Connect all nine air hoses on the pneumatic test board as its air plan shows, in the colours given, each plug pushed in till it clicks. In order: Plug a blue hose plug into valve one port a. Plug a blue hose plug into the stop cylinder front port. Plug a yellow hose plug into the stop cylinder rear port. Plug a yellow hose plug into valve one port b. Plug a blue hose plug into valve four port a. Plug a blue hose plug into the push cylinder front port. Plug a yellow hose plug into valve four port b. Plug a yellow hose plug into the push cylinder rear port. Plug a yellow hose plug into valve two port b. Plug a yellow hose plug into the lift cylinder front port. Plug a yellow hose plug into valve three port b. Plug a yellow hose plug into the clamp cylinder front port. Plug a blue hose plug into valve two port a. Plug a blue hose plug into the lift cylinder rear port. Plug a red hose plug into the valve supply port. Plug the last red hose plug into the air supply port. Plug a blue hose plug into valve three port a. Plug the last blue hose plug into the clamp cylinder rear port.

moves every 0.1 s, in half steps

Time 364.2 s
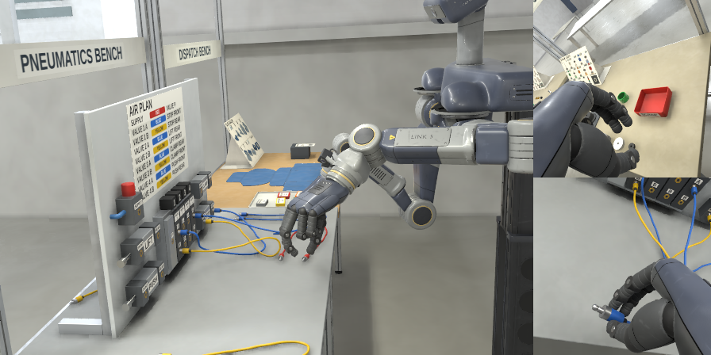C514 R529637657507596474410517539009t516533625i524557626m507558625r490543556l478542551e606636670 L512602517482598490585521548027t515474624i524433625m506432625r490460566l479461560e611553491

B508505504
B519512509
B530520515
Rt501519493i498492497 B539526519
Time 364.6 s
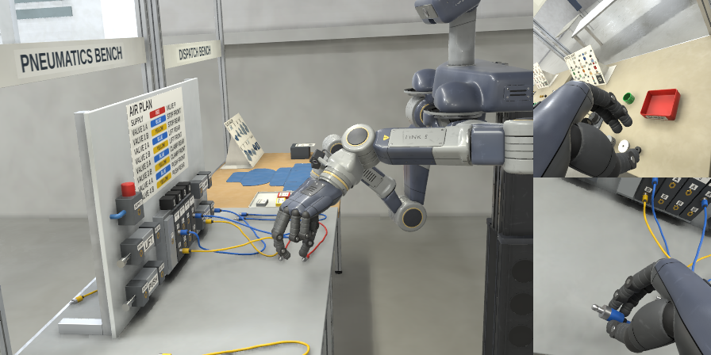C514 R518637649507596474408517536009t516533625i524557626m507558625r490543556l478542551e596636665 L506602509481598489583522551027t515474624i524433625m506432625r490460566l479461560e605553486

B546530522
B550533525
B552535526
B550534525
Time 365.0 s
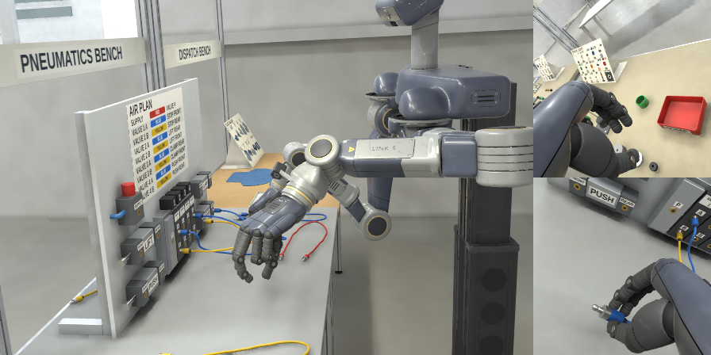C514 R491638628510596475406517529009t515533625i524557626m507559625r490543556l478542551e569636651 L489603487483598488580521557027t515474624i524433625m506432625r490460566l479461560e592553474

B547531524
B541527521
B533522517
B523516512
